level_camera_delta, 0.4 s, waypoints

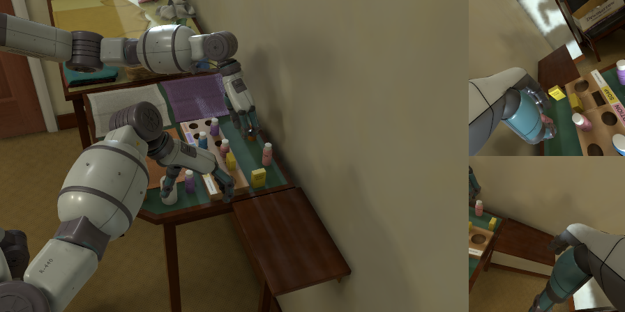R -63 901 845, 0 100 0, 100 0 5, 119, tips 21 -14 152, 30 130 154, 6 130 155. L 54 1005 1207, 11 99 0, -52 6 85, 32, tips 21 -31 154, 29 -84 154, 5 -84 155. Base. Camera 1134, 2 68 73, 100 -3 0

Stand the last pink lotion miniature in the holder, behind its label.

R500500500500500500500 L569507487500500499501t500501500i500500500m500500500 B500500500
